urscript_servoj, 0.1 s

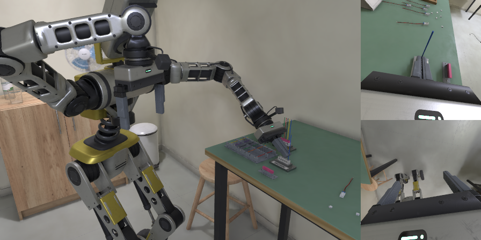R joints 149 49 -124 100 -53 98 -138, 387 -260 314, 0 0 -100, 0 -100 0, 110. L joints 83 59 -106 97 -138 20 -131, 594 243 51, 75 -32 -57, -39 -92 0, 1. Torso joints 325. Base. Camera 820 -722 534, -54 76 -35, 82 57 -3
servoj([2.5971, 0.8637, -2.1686, 1.7501, -0.9309, 1.7138, -2.4047]) # right
rq_move(0) # right
servoj([1.4569, 1.0281, -1.8452, 1.6932, -2.4092, 0.3566, -2.2778]) # left
rq_move(253) # left
set_torso([0.325])
set_base([0.000, 0.000, 0.0000])

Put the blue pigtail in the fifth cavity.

servoj([2.5981, 0.8631, -2.1681, 1.7485, -0.9301, 1.7154, -2.4052]) # right
servoj([1.4778, 1.0248, -1.8677, 1.6925, -2.3700, 0.3614, -2.3021]) # left
rq_move(218) # left
